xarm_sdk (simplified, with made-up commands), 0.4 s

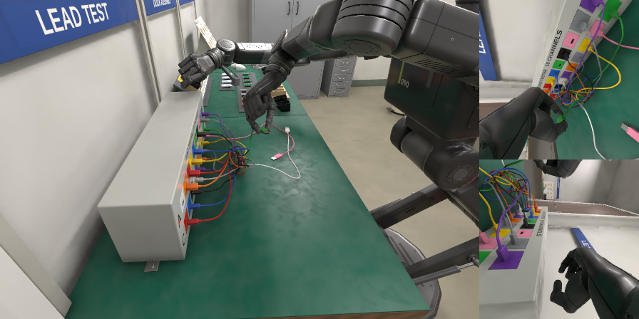R 730 -149 183, 83 31 -47, -13 92 38, 6, tips 17 32 106, 18 62 108, 6 43 74, -10 40 66, -21 39 59. L 494 41 132, -14 56 -82, -97 -25 0, 3, tips 16 -34 124, 16 -59 125, 6 -45 62, -10 -43 56, -22 -42 51. Base. Camera 572 622 431, -2 -83 -56, -100 4 -2
right.set_servo_cartesian([730.4, -149.4, 183.4, 141.4, 53.0, 155.4])
right.set_gripper_position(56)
right.move_thumb(17.2, 31.5, 106.4)
right.move_index(17.8, 62.3, 107.8)
right.move_middle(6.0, 43.3, 73.9)
right.move_ring(-9.6, 40.2, 66.2)
right.move_little(-21.4, 38.7, 59.3)
left.set_servo_cartesian([494.0, 40.8, 131.6, -180.0, 35.2, -75.5])
left.set_gripper_position(23)
left.move_thumb(16.1, -34.4, 123.9)
left.move_index(15.9, -58.9, 125.3)
left.move_middle(6.4, -45.1, 62.1)
left.move_ring(-10.3, -43.0, 56.2)
left.move_little(-21.9, -41.7, 51.3)
base.move(0.0, 0.0, 0.0)

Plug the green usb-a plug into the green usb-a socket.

right.set_servo_cartesian([730.6, -149.6, 183.7, 141.4, 53.0, 155.4])
right.set_gripper_position(54)
right.move_thumb(17.4, 30.9, 106.5)
right.move_index(17.9, 62.5, 107.5)
right.move_middle(5.7, 43.3, 73.5)
right.move_ring(-9.6, 40.3, 66.3)
right.move_little(-20.9, 38.8, 58.9)
left.set_servo_cartesian([504.9, 41.5, 132.6, -180.1, 35.3, -89.5])
left.set_gripper_position(0)
left.move_thumb(17.9, -60.4, 112.0)
left.move_index(20.8, -32.2, 112.7)
left.move_ring(-10.6, -42.5, 55.7)
left.move_little(-21.3, -40.9, 51.5)
base.move(0.1, 0.0, 0.0)
